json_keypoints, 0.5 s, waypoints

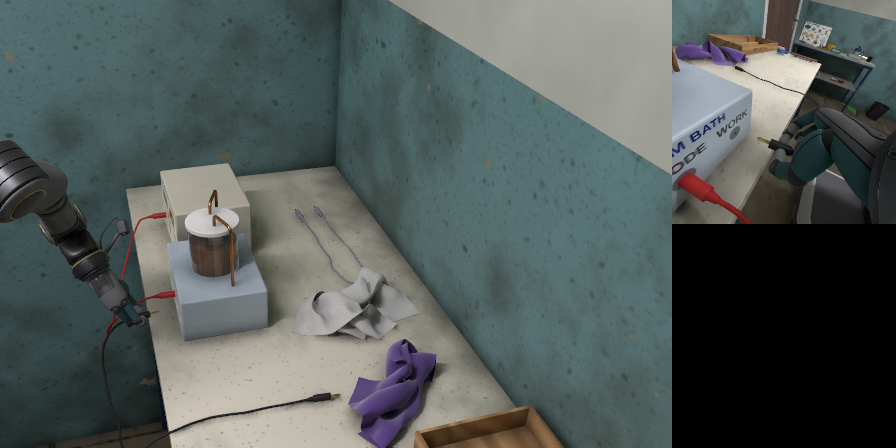R 429 255 37, 51 1 -86, 2 -100 0, 1, tips 15 29 90, 17 48 92, 6 38 52. Base. Camera 406 -818 836, 29 82 -50, 95 -31 4
{"arm": {"points": [366.9, 253.5, 139.6, 428.4, 265.6, 36.7, 428.8, 244.2, 36.6], "thumb": [14.6, 29.0, 90.1], "index": [17.1, 47.7, 91.9], "middle": [5.5, 38.2, 52.5]}, "base": [0.0, 0.0, 0.000]}

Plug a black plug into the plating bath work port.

{"arm": {"points": [371.3, 259.4, 128.1, 433.4, 270.4, 25.5, 433.5, 250.4, 25.4], "thumb": [16.6, 32.0, 89.1], "index": [16.1, 43.7, 88.9], "middle": [5.6, 38.0, 52.2]}, "base": [-0.2, 0.0, 0.000]}
